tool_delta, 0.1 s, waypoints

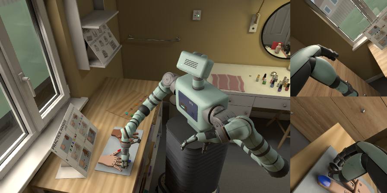R -149 1122 854, 0 100 -3, -22 -3 -98, 20, tips 12 23 104, 17 56 105, 3 56 105. L 175 681 587, -42 91 -2, 91 42 4, 81, tips 13 10 103, 18 -89 104, 3 -90 105. Base. Camera 1930, -2 58 82, 100 3 0

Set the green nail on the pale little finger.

R498491470500500500501t500500500i500499500m500499500 L500500500500500500500t500500500i500500500 B500500500
